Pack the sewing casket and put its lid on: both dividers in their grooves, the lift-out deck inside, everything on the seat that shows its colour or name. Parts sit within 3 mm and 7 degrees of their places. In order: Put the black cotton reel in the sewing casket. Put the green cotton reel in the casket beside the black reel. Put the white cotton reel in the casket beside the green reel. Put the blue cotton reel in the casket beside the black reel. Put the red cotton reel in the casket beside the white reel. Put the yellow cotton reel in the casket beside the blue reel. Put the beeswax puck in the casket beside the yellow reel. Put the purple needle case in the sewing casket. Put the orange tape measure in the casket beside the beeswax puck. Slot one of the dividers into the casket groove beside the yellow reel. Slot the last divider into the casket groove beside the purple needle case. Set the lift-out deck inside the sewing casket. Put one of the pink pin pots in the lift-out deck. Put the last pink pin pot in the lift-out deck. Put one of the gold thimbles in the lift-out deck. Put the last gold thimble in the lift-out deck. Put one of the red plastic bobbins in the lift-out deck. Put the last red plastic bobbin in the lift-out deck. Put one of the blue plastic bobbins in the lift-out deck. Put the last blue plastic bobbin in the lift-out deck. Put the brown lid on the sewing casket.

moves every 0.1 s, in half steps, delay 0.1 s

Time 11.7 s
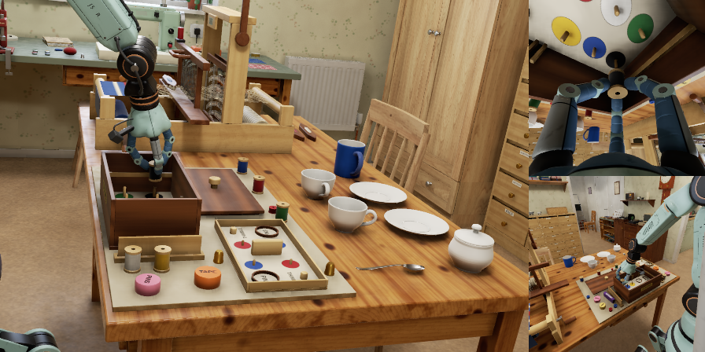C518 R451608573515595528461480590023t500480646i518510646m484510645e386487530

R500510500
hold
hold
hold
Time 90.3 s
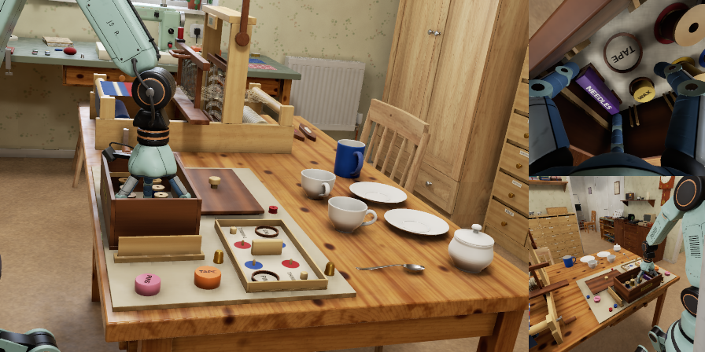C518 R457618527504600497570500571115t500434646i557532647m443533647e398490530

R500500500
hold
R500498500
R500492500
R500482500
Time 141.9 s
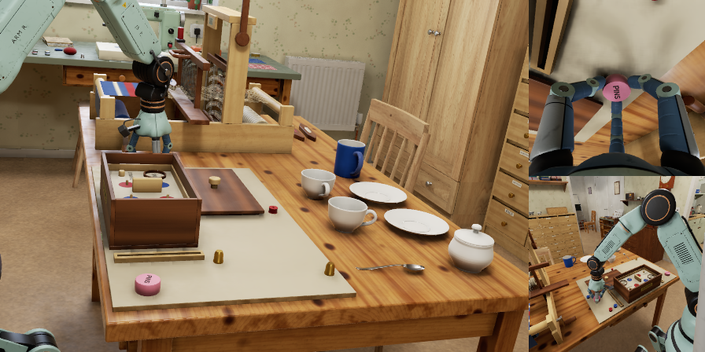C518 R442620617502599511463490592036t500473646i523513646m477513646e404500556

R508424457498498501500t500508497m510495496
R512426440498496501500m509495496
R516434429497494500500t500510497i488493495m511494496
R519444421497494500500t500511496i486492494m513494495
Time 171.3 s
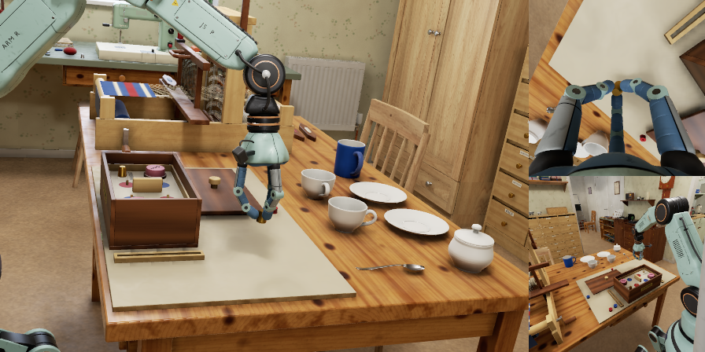C518 R505603516511598484442519579011t500487646i512507646m487507646e421502528

R407468524504468505500
R409470522503470503500t500512494i482491490m517491490
R407472524504472502500
R406482525503474503500
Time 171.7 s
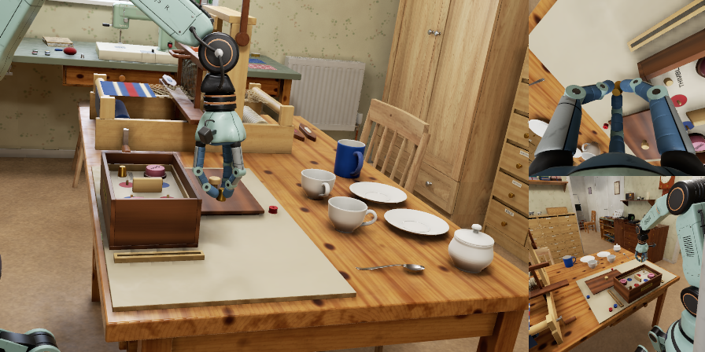C518 R485596521513599489425517564012t500487646i512507646m487508646e401492529

R410498524503476503500t500511494i483492490m516492491
R429520518501482502500
R454536513501490502500i484493491
R477536507
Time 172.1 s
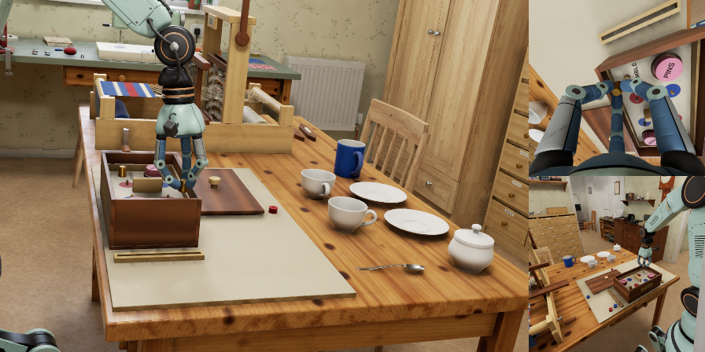C518 R470600526514599492417516554012t500487646i512507646m487508646e390488530

R491526502t500510495m515492492
R497516500
R500508500
hold
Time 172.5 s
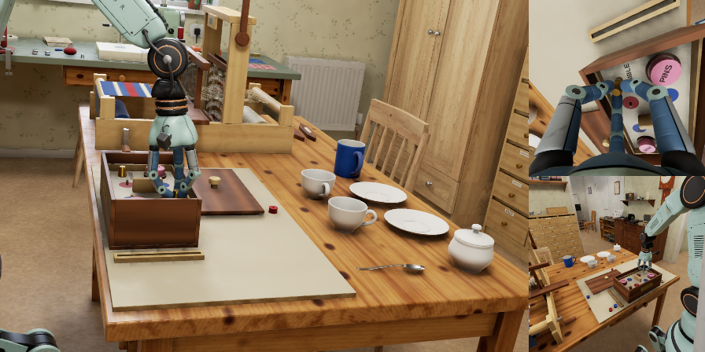C518 R469604526513599492417515554012t500487646i512508646m487508646e392488530

hold
hold
R500502500497500497500
R500506500491500492500
R500506503491502489500
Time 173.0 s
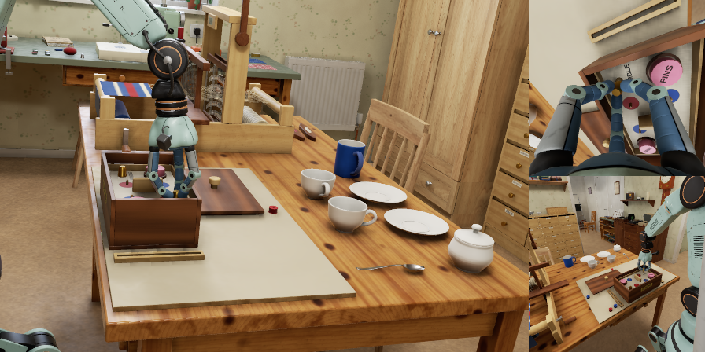C518 R469604526515598491418518554012t500487646i512508646m487508646e391488530

R500504503494500492500
R500506500496500495500
R500510500t500509495i485493491m515493491
R500510500
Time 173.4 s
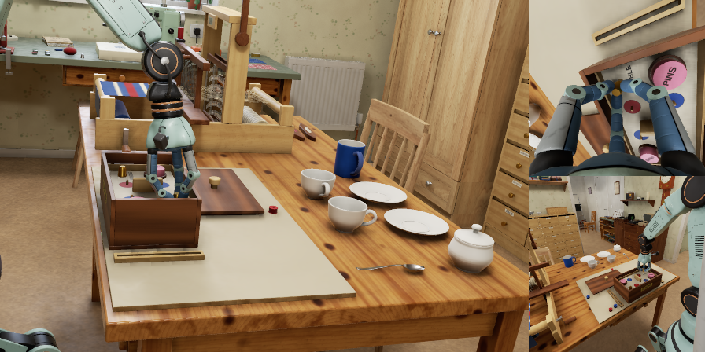C518 R469606526520597486419524553012t500487646i512508646m487508646e391488530

R500510500
R500512500t500511495i484492491m516493491
R500512500t500512494i482491489m518492490
R500508500t500513493i481491488m519491489
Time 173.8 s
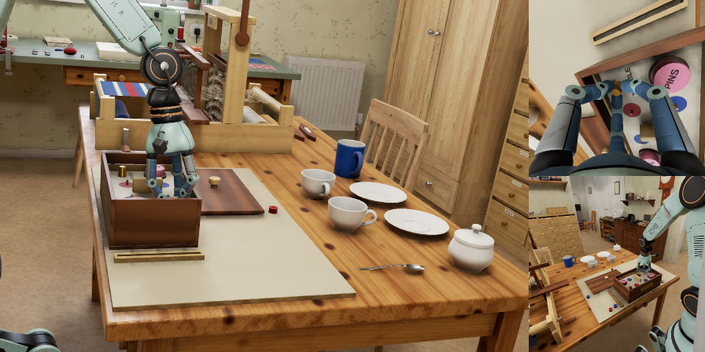C518 R469608526520597486419524553012t500487646i512507646m487508646e393489530

R500504500i481491489
R500500500t500512494i482492489m518491490
hold
hold
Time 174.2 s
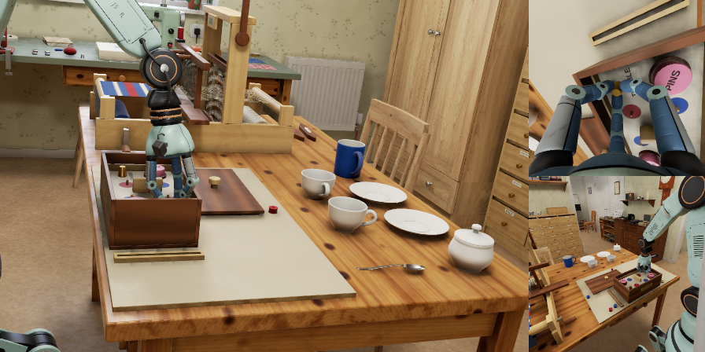C518 R469608526520597486419524553012t500487646i512507646m487508646e392488530

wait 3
Rt500506497i490495495m510496495
Rt500499500i499500500m501500500
Rt500498500i502501500m498501500
Rt500496500i503502500m497502500
Rt500493500i506503500m494503500
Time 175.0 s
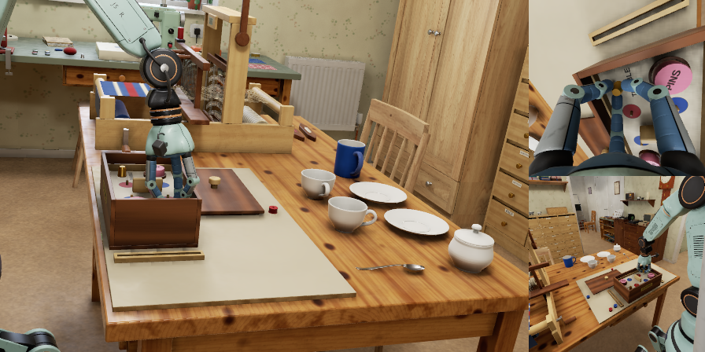C518 R469608526520597486419524553017t500484646i514509646m485509646e392488530

Rt500493500i506503500m494503500
Ri504502500m497502500
hold
Rt500499500
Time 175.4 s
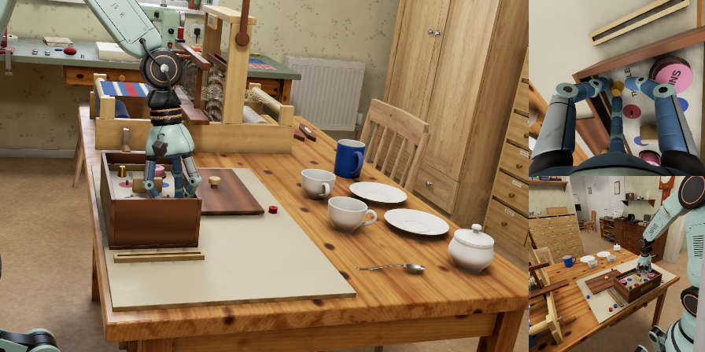C518 R469608526520597486419524553029t500478647i519511646m481512646e393489530

Rt500500501
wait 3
R500494500
R500486500
R500472500
R503458503
R514444514500504500500
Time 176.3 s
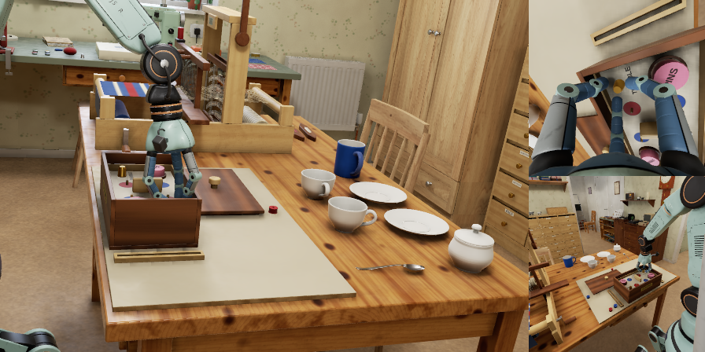C518 R469604526520597486419524553029t500478647i519511646m481512646e389487530

R530442529503512500500
R553466550508528501500
R570498567513542502500
R577524571515552503500
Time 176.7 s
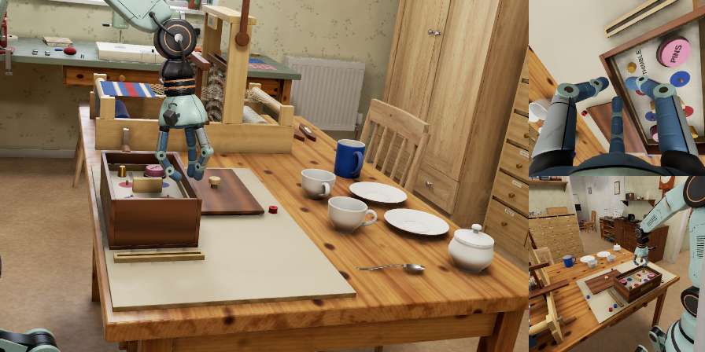C518 R477595534517598487428522566029t500478647i519511646m481512646e395490531

R577536571515556503500t500499500m499500500
R574540568515560503500
R574542568517562504500
R575544570515562505500
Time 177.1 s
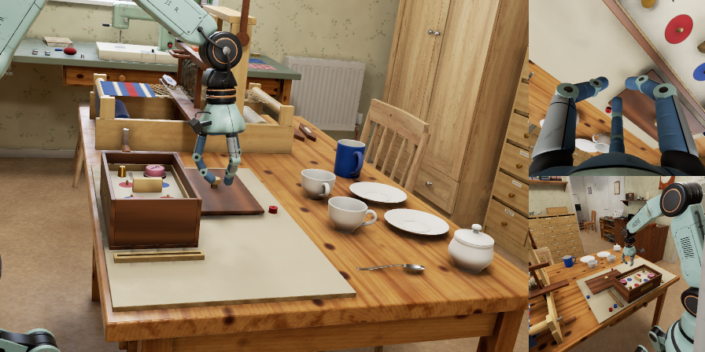C518 R493602549510599492462512592030t500477647i519511646m480512646e416500537

R574544568512560505500
R572544570510558505500
R571542568510554505500
R561538556508542504500
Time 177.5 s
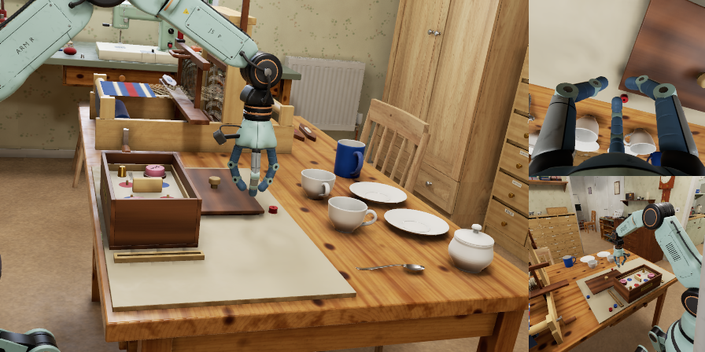C518 R509612565502600497505503600030t500477647i519511646m480512646e433517544

R549532545505528503500
R532522531503514500500
R520518520
R511510509
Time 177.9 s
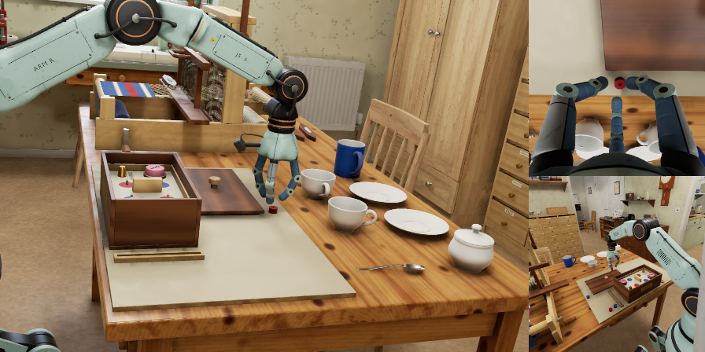C518 R519618574500600499523501597030t500477647i519511646m480512646e441528548

R505506503
hold
hold
R500500500
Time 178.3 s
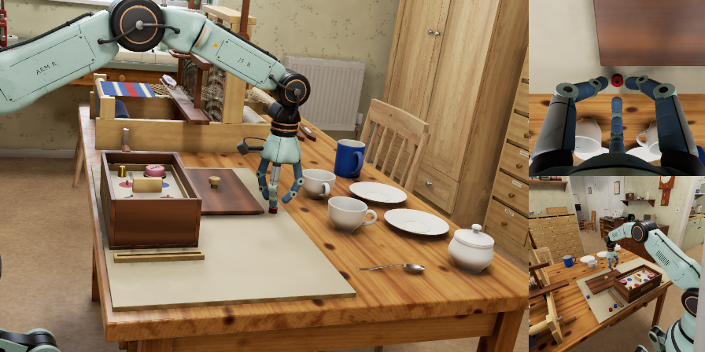C518 R520619574500600500523500597030t500477647i519511646m480512646e441529548

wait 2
R500506500
R498512501
R498518501
R498518501
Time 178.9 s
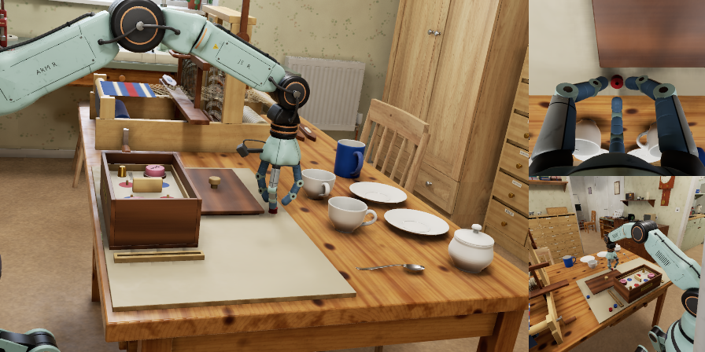C518 R519621574500600500523500597030t500477647i519511646m480512646e442529548

R500516500
R500512500t500505500i496498500m504498500
R500508500
Rt500505500i496498500m504498500
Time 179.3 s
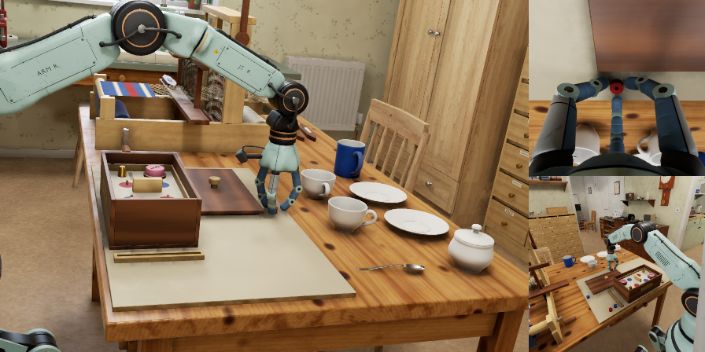C518 R519624575500600500523500597024t500480647i517510646m482511646e442530548

Rt500504500i496498500m504498500
Rt500505498i495497498m505497498
Rt500514493i483490490m517490491
Rt500516492i481489488m518489489
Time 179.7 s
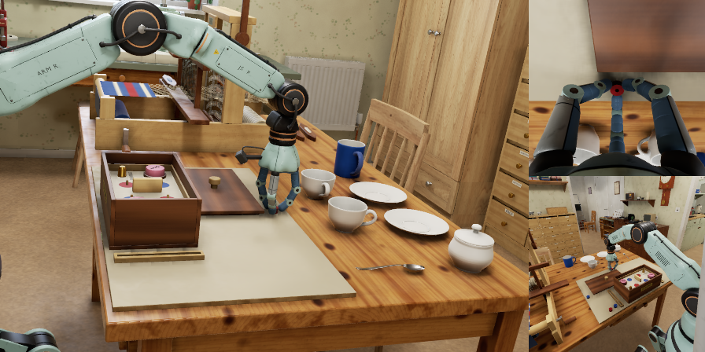C518 R519624575500600500523500597016t500484646i514508646m486509646e442530548

Rt500513494i484490491m516490491
Ri486491492m515491491
R499498498t500512494
R495480497t500511494i487492492m514492492
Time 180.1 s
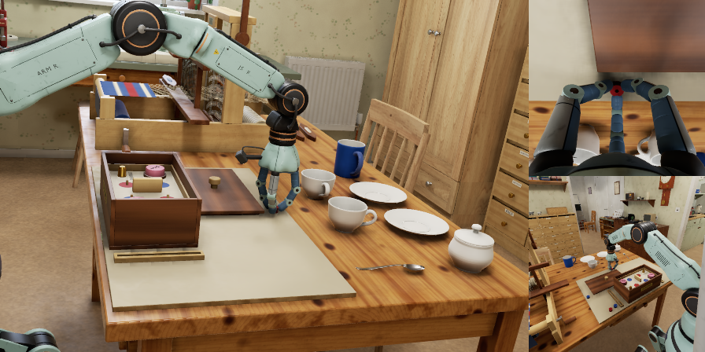C518 R519624574500600500523500597015t500485646i513508645m486508646e442530548

R485456495i487492493
R460440490
R433434483
R412444477t500513494i484491491m515490491
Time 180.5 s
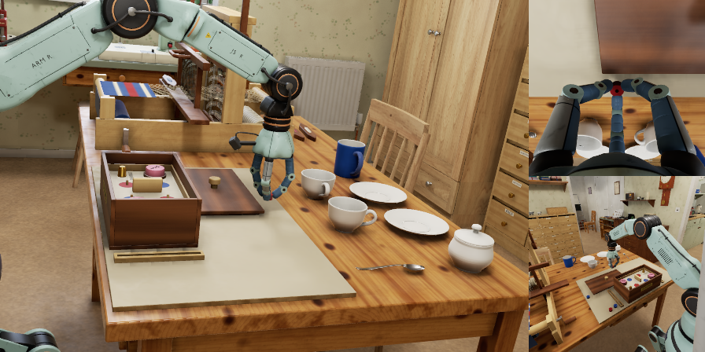C518 R511613572501600500523500597015t500485646i513508646m486509646e434518546

R404456474t500514493i482490489m517489489
R399462473
R399464473i483490490
R397464472m517490490
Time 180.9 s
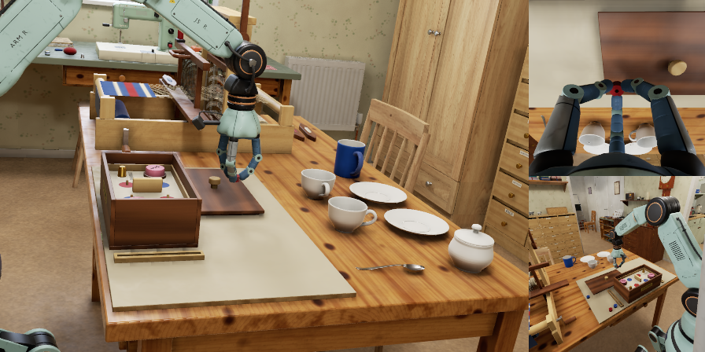C518 R490604567501600500523500597015t500485646i513508645m486508645e416501541

R400464472
R401466474
R400466472
R399470471
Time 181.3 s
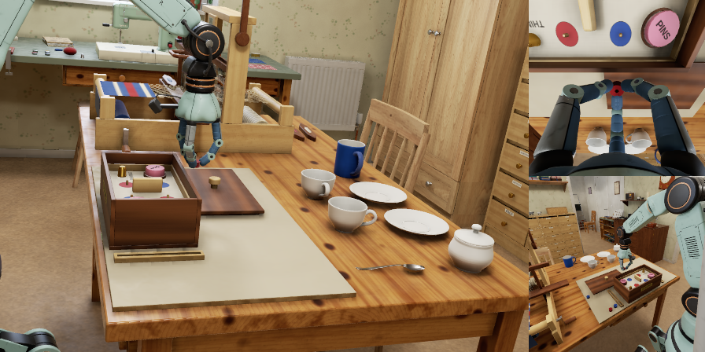C518 R468596561501600500523500597015t500485646i513508646m486508645e397490534

R397478472
R397496472
R404514474
R429536482
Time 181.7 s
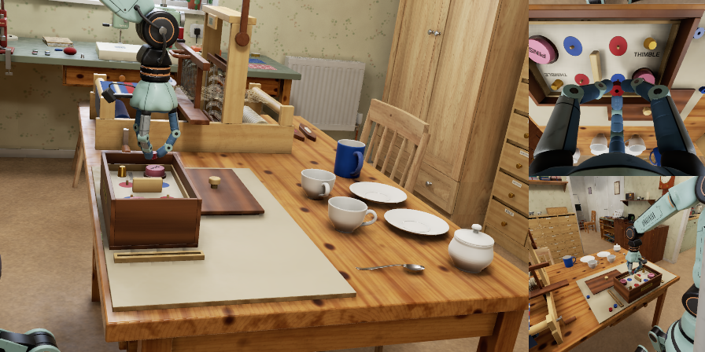C518 R446595555501600500523500597015t500485646i513508646m486508645e378485527

R457548489
R480544496
R493532498
R499518498
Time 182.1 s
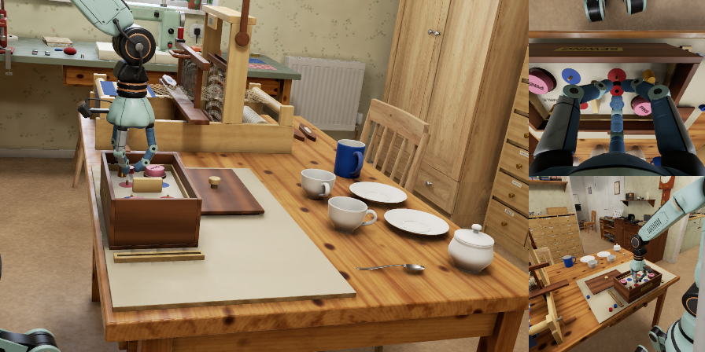C518 R440604554501600500523500597015t500485646i513508646m486508645e379485527

R500510500
hold
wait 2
R500502500
R499506498
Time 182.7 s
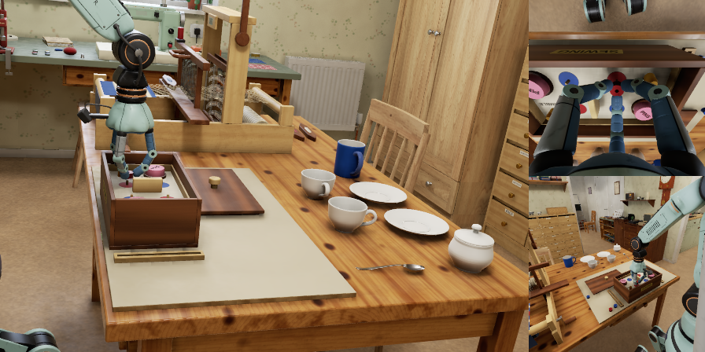C518 R440605554500600500523500597015t500485646i513508646m486508645e380485527

R499510498501498502500
R499510498
R500510500
R500510500
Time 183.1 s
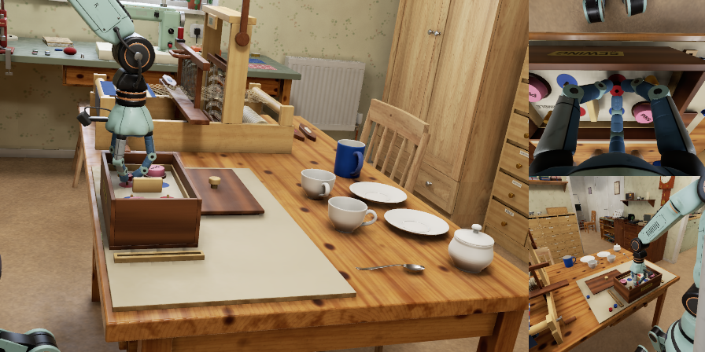C518 R440607553500600500522500598015t500485646i513508646m486508645e381486528

R500512500
R500512500
R500508500
hold
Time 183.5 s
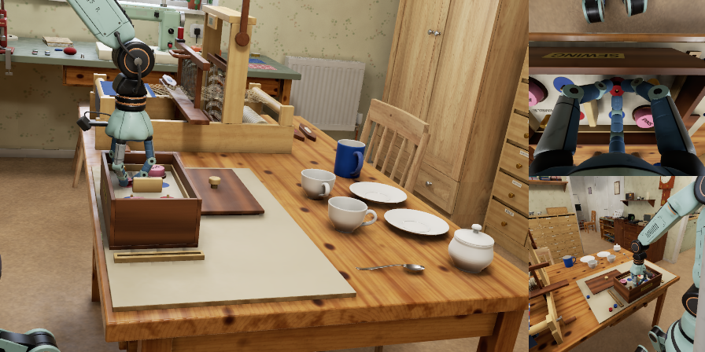C518 R440610553500600500522500598015t500485646i513508645m486508645e383486529

R500500500
hold
hold
Ri484490490m516489490
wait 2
Rt500508497i491494495m509494495
Rt500501500i499499500m501499500
Rt500498500i502501500m498501500
Rt500496500i503502500m497502500
Ri503502500m497502500
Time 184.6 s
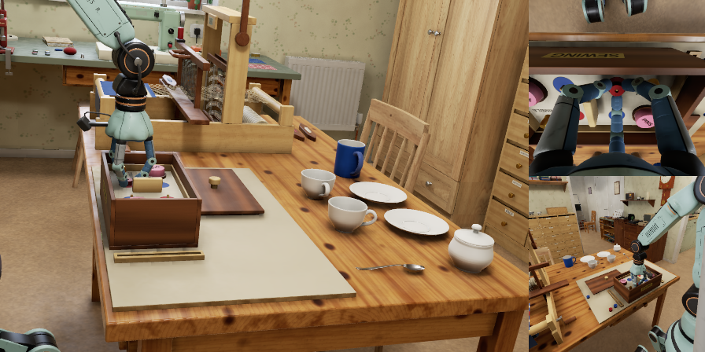C518 R440609553500600500522500598020t500482646i515509646m484509646e382486529

Rt500497500
Rt500497500i503502500
Rt500498500i502501500
Ri502501500m499501500
Rt500499500
Rm499501500
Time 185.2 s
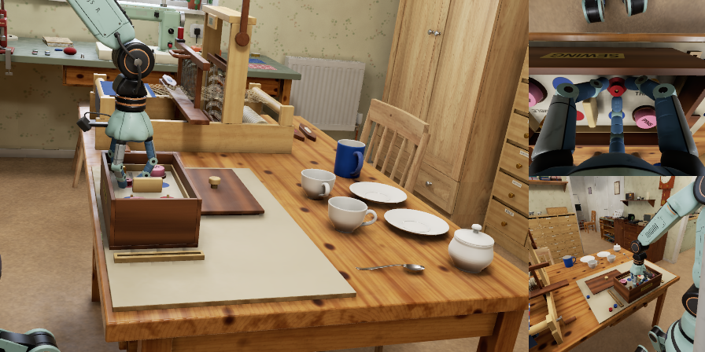C518 R440609553500600500522500598028t500478646i519511646m481512646e383486529

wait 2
R500494500
R500484500m499500500
R498470501
R497458505500502500500
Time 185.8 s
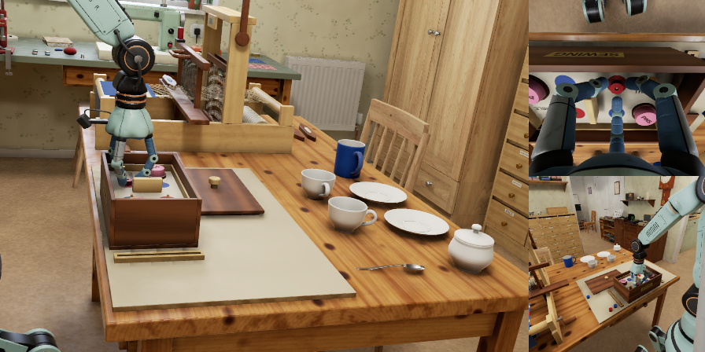C518 R440606554500600500522500598029t500478646i519511646m480512646e380485528

R491444521500506500500
R482440541498510501500
R470454570498520501500
R461478593500530500500
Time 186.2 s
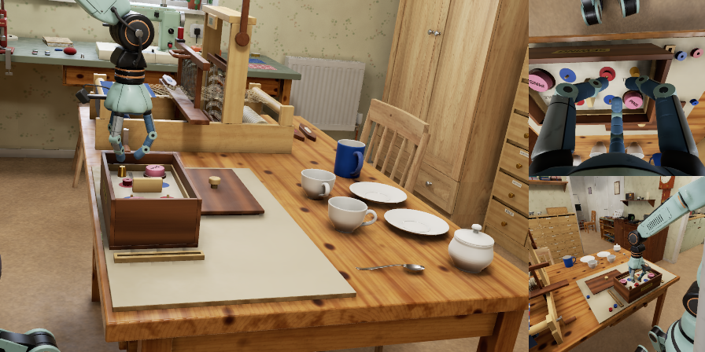C518 R436595562500600499531501595029t500478646i519511646m480512646e375485524

R456500603500536500500
R455514604501540502500
R456528600503542500500
R457540597503542500500
